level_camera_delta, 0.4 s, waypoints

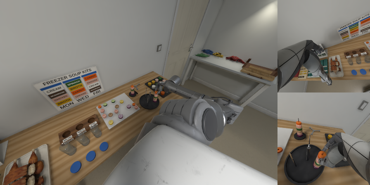R 177 614 669, -29 96 -5, -19 0 98, 16, tips 15 28 134, 16 73 135, 7 47 72, -11 45 64. L -423 128 30, 0 100 0, 86 0 -51, 104, tips 9 10 133, 25 -112 135, 6 -113 135, -11 -113 131. Base. Head -59 43. Camera 764, 0 68 73, 100 0 0

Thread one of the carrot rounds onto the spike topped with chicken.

R500516500500500500503t500498500i500502500m500500500r500501499 L500500500 B500500500
